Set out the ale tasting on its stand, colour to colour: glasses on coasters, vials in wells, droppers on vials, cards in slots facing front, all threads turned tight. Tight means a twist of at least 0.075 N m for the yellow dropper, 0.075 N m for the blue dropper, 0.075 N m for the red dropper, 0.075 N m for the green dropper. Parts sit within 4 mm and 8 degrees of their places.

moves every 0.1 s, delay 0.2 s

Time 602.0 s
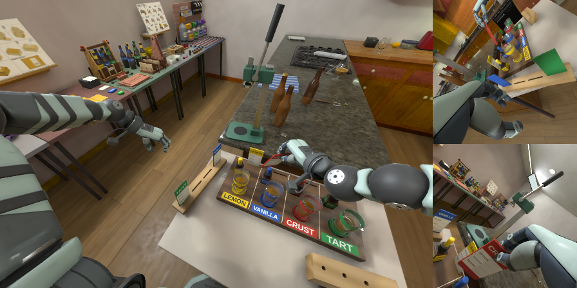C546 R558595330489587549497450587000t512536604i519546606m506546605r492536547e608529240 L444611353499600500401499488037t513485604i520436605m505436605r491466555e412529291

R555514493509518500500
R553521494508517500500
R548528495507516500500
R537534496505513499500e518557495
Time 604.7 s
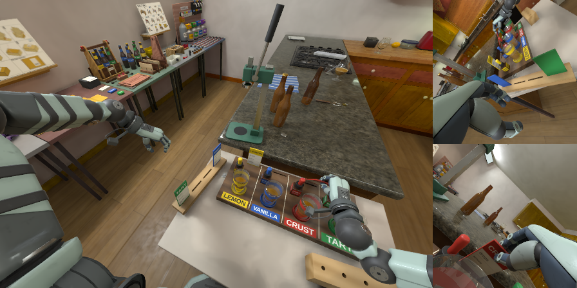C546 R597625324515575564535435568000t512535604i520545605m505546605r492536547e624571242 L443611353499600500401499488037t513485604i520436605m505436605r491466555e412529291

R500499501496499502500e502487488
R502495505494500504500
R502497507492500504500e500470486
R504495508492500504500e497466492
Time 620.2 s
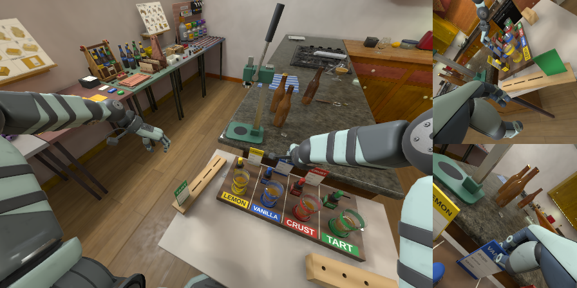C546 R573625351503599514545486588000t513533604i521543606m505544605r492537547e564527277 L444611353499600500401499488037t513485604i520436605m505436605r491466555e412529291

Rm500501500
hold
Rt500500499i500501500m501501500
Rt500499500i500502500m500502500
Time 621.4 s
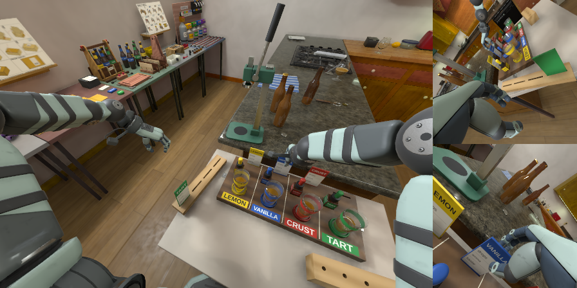C546 R572626351502600510545491589026t513519604i520559605m505558605r492534553e565528278 L444611353499600500401499488037t513485604i520436605m505436605r491466555e413529290

Rr500500501
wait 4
R501500499
hold
hold
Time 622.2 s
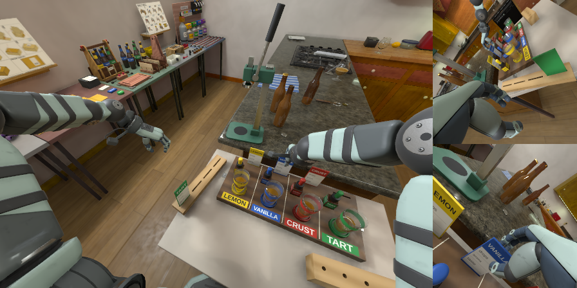C546 R572626351502600510545491589026t513520604i520559605m505558605r492534555e565528278 L444611353499600500401499488037t513485604i520436605m505436605r491466555e413529290

R501489499
R501478499
R499463498
R494457496500498500500
R476468491500491500500
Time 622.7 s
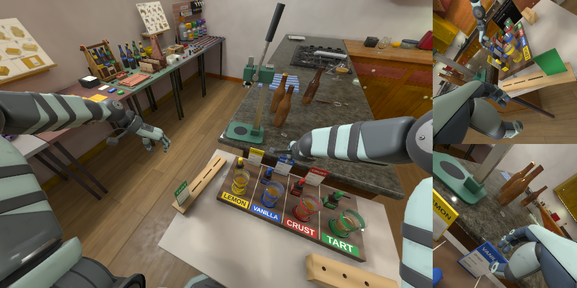C546 R572621351502600510545491589026t513520604i520559605m505558605r492534555e564526275 L444611353499600500401499488037t513485604i520436605m505436605r491466555e412529290

R458487486500483500500
R449498484500479500500
R447501483500479500500
R447503483501479500500
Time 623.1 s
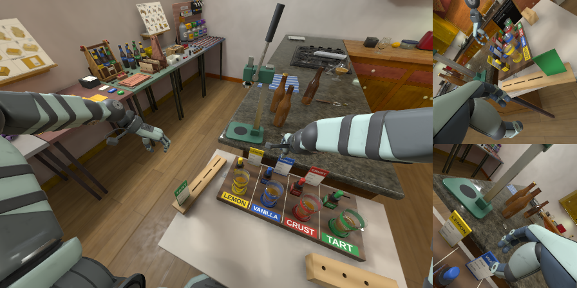C546 R560610348501600510530490595026t513520604i520559605m505558605r492534555e562518268 L444611353499600500401499488037t513485604i520436605m505436605r491466555e413529291

R448503483501479500500
R448503483500478500500
R447503483500478500500
R447503483501479500500
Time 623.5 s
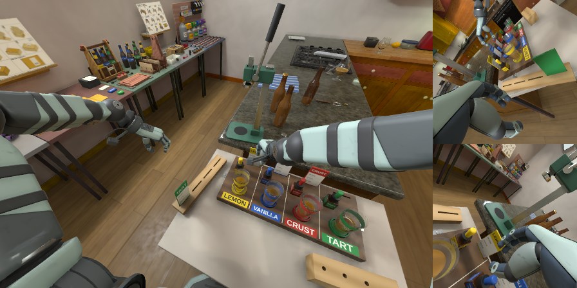C546 R535611341498599510496490599026t513520604i520559605m505558605r492534555e556515265 L444611353499600500401499488037t513485604i520436605m505436605r491466555e413529291

R448503483501479500500
R448502483501479500500
R448502483500479501500
R448503483500479501500
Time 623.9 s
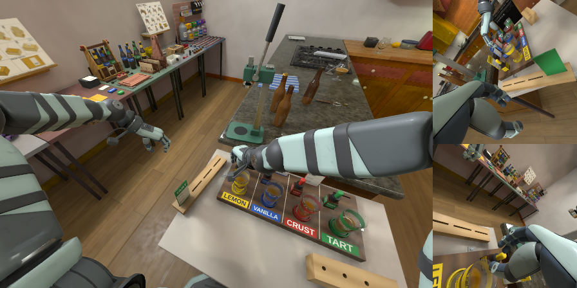C546 R513613334495599511466489593026t513520604i520559605m505558605r492534555e550515266 L444611353499600500401499488037t513485604i520436605m505436605r491466555e413529291

R448503483501479501500e490510511
R448504483501479500500e493513514
R448504484501479500500e491514515
R449504484500480500500e491518517
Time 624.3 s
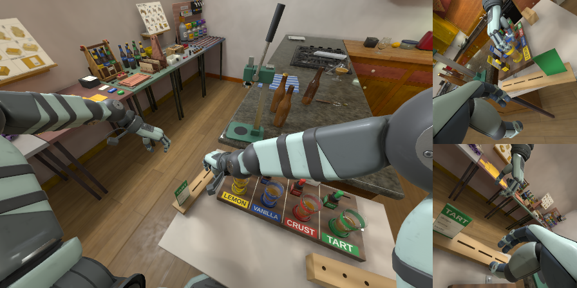C546 R493614328492599510442488581026t513520604i520559605m505558605r492534555e546517268 L444611353499600500401499488037t513485604i520436605m505436605r491466555e413529291

R452505484500481501500e493521519
R464508487500485501500e497522519
R478509492501491501500e500519517
R491506496501496500500e501513511
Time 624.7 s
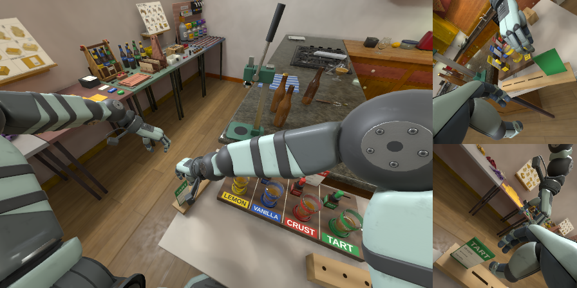C546 R472616322490599507422488561026t513520604i520559605m505558605r492534555e543524274 L444611353499600500401499488037t513485604i520436605m505436605r491466555e413529291

Re501506505
hold
hold
R501509499
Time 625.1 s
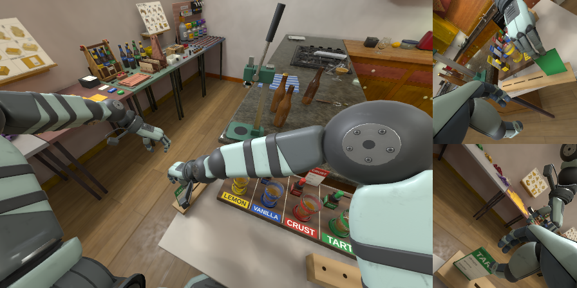C546 R468619321490599508418487556026t513520604i520559605m505558605r492534555e543529279 L444611353499600500401499488037t513485604i520436605m505436605r491466555e413529290

R501518499499500501500i500499500m500498500e500515511
R501521499t500504501i500495500m500495500e504521515
R501518500500500500500e507521515
R501510499i500495500m500495500e504514509
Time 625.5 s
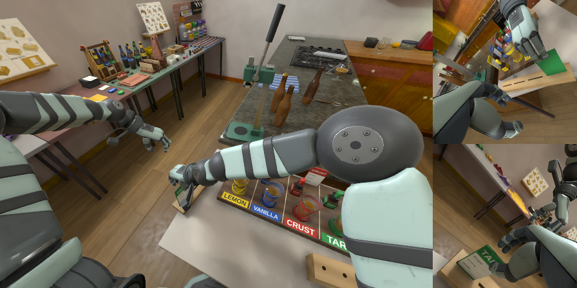C546 R468625321489599506419487557024t513521604i520558605m505557605r492534555e543534282 L444611353499600500401499488037t513485604i520436605m505436605r491466555e413529291

Rt500505500i500495500m500495500
R501499498t500506500i500495500m500495500
Rt500506500i500495500m500495500
Rt500506500i500495500m500495500
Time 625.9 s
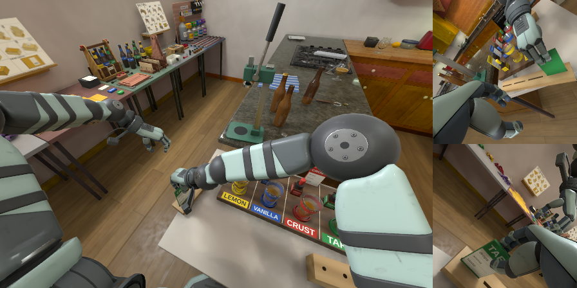C546 R468627321489599507419487557012t513526605i520551605m505550605r492534555e544537284 L444611353499600500401499488037t513485604i520436605m505436605r491466555e413529290

Rt500506500i500495500m500495500
Rt500506500i500495500m500495500
Rt500503500i500494500m500497500
R501494498t501517493i498493497m499492496r500500499
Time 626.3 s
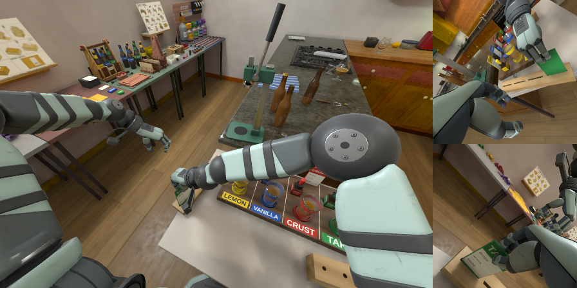C546 R468627321489599507419487557002t513531605i520546606m505546606r492534555e544537284 L444611353499600500401499488037t513485604i520436605m505436605r491466555e413529290

R501484499t504531483i496486493m499486491r500500497
R502470499t506540473i495483489m498481486
R504456498500501500500t506537475
R510447497501502501500t506537475i495480489m499480487r500500498
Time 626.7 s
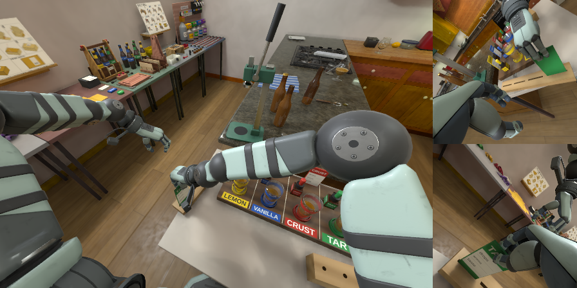C546 R468621321489599507419487557000t513534604i520545605m504544605r492534553e546533282 L444611353499600500401499488037t513485604i520436605m505436605r491466555e413529290

R518446497501504502500t505536476i495479489r500500498
R528451497501506503500m498480487r500500498
R538458497501509503500
R546468497502511504500r500500498
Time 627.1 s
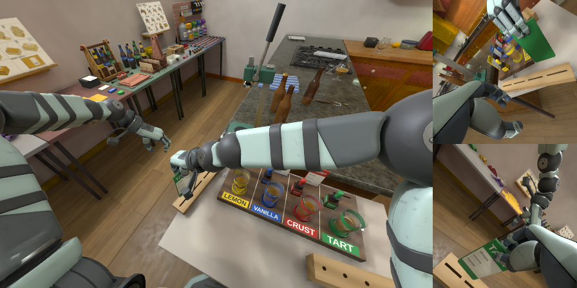C546 R475600321487599509422484561000t513535604i520545605m506545605r492534551e555520272 L444611353499600500401499488037t513485604i520436605m505436605r491466555e413529291

R552477496503512504500e545490477
R556487496504513505500e546496478
R557494496504514505500r500501498e544499477
R558499496504514504500e542503476
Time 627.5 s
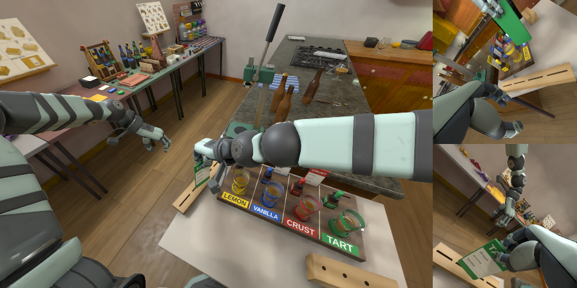C546 R496590320483597516435477572000t513535604i520545605m505545605r492534549e573515261 L444611353499600500401499488037t513485604i520436605m505436605r491466555e413529291

R558501495504514504500e541507475
R558502495504514504500e541511474
R558502495504514503500r500501499e541515473
R558502496505514503500
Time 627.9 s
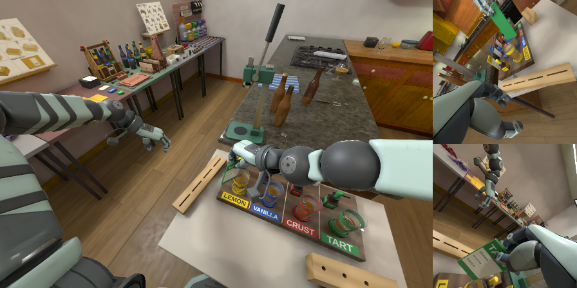C546 R519590319481595525453469582000t513535604i520545605m505545605r492535548e591518250 L444611353499600500401499488037t513485604i520436605m505436605r491466555e413529291

R558502496505514503500
R558502496505514503500
R557502495505514502500e539537467
R556502495505514502500e541552467
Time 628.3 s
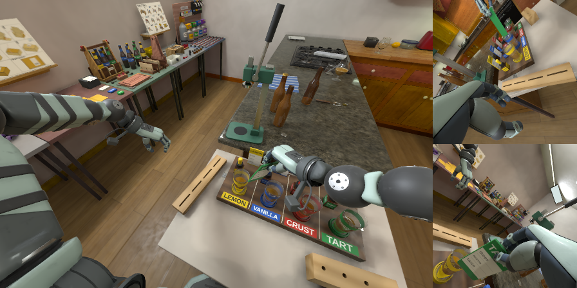C546 R540590318482592534469462587000t513535604i520545605m505545605r492536547e604524240 L443611353499600500401499488037t513485604i520436605m505436605r491466555e412529291

R556502496506514502500e538563468
R557503496506514502500e530566466
R557502496506514502500e520565466
R557502496506514501500e511560468
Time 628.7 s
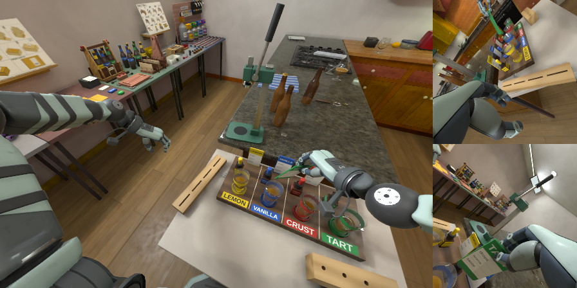C546 R567592317488588546491453588000t513535604i520545605m505545605r492536547e623552222 L443611353499600500401499488037t513485604i520436605m505436605r491466555e412529291

R556502495505515501500
R556503495506515501500
R556504496506514500500e495542474
R555509496506514500500e491537477
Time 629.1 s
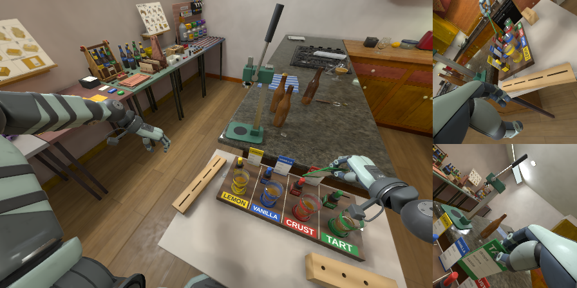C545 R591593316496584555510446583000t513535604i520545605m505545605r492536547e625577209 L443611353499600500401499488037t513485604i520436605m505436605r491466555e412529291

R554515496505514499500
R549521497506513499500
R545531497505511499500t504536477
R536540497504509499500
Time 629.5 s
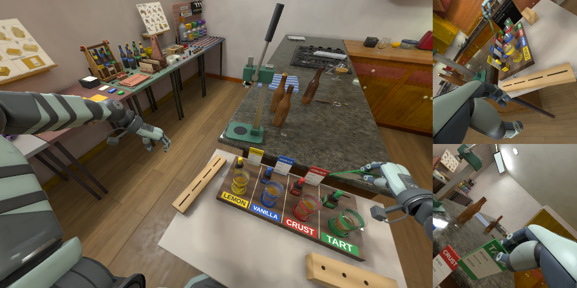C545 R614599315508579561525440576000t513535604i520545605m505545605r492536547e621592200 L443611353499600500401499488037t513485604i520436605m505436605r491466555e412529291

R525547497503507499500e485528489
R513545498
R505535499501502500500
R500522498
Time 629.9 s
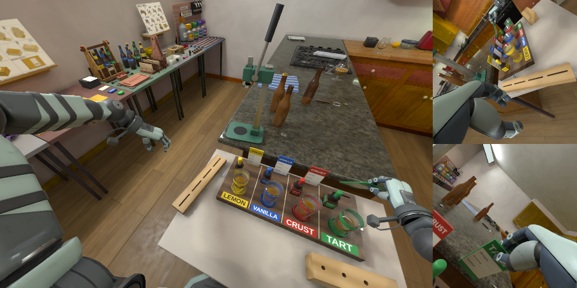C545 R626615314514577562532437570000t513535604i520545605m505545605r492536547e616601195 L443611354499600500401499488037t513485604i520436605m505436605r491466555e412529291

R498511496
R497505495
R498502496
hold
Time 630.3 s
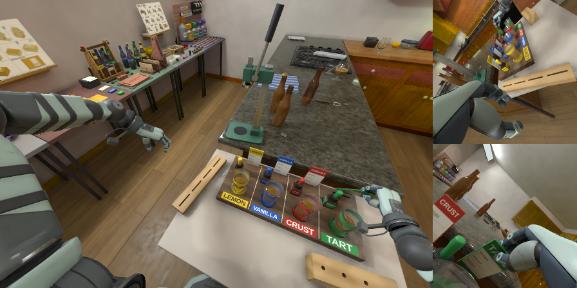C545 R626624313515576563533436570000t513535604i520545605m505545605r492536547e613606193 L443611353499600500401499488037t513485604i520436605m505436605r491466555e412529291

R499499499
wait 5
R499499499
R498499499
hold
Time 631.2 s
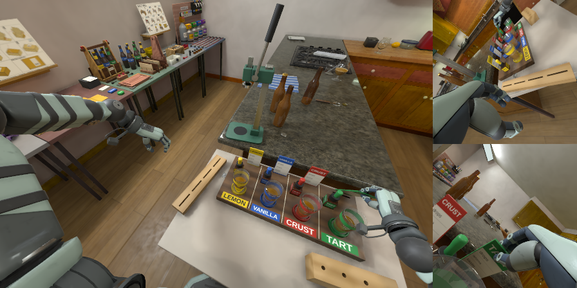C545 R626624313515576563533436570000t513535604i520545605m505545605r492536547e613606193 L443611353499600500401499488037t513485604i520436605m505436605r491466555e412529291

Rm498479486
hold
R500500499
R499501497501499499500
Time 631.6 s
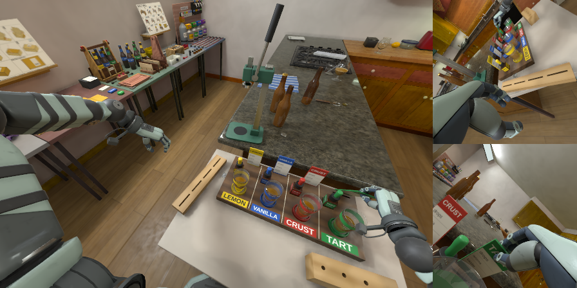C545 R626624313515576563533436570000t513535604i520545605m505545605r492536547e613606193 L443611353499600500401499488037t513485604i520436605m505436605r491466555e412529291

R498502495502499498500
R497503493503499498500
R497504493502499498500
R497504493
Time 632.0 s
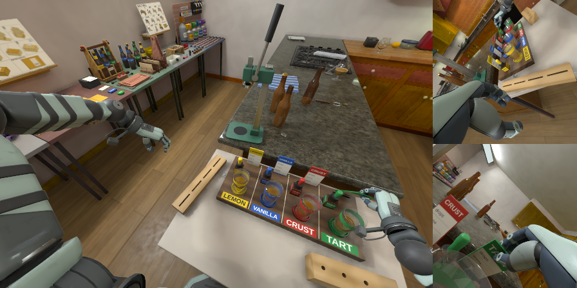C545 R625625311516575565531434569000t513535604i520545605m505545605r492536547e611608191 L443611353499600500401499488037t513485604i520436605m505436605r491466555e412529291

R497503494e495505496
R499501497498500501500e499501500
R501499502495499502500t504535478e509491507
R504495510489499505500
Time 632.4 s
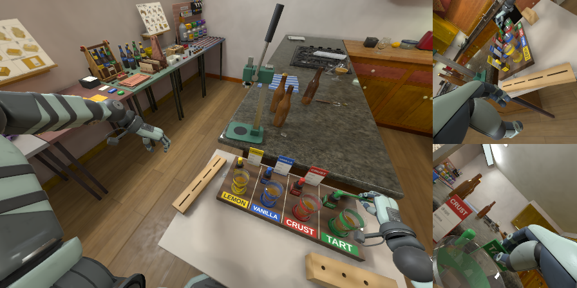C545 R624627309516575564530434569000t513535604i520545605m505545605r492536547e609609189 L444611354499600500401499488037t513485604i520436605m505436605r491466555e412529291

R507492517484500507500
R510490521482500508500
R511491520481500509500
R512494519481501509500
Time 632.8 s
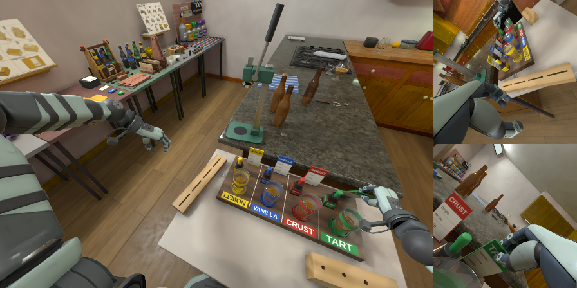C545 R626625315510585551533449579000t513535604i520545605m505544605r492536547e617599196 L443611354499600500401499488037t513485604i520436605m505436605r491466555e412529291

R511496518481501507500
R504498517482501502500
R495501516485501497500
R493502511491500496500
